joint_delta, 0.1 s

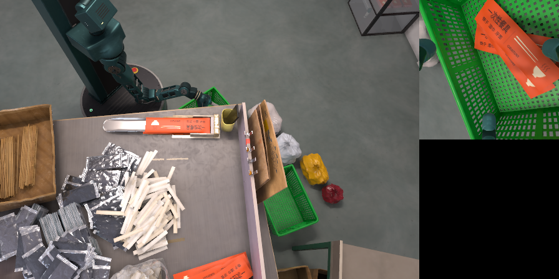R joints -41 8 104 152 47 28, 503 279 241, 47 17 -86, -82 -28 -50, 122, tips 0 -69 152, 60 35 153, -60 35 152. Torso joints 37. Camera 961 -468 1862, -20 33 -92, 79 61 5

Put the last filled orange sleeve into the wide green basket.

done
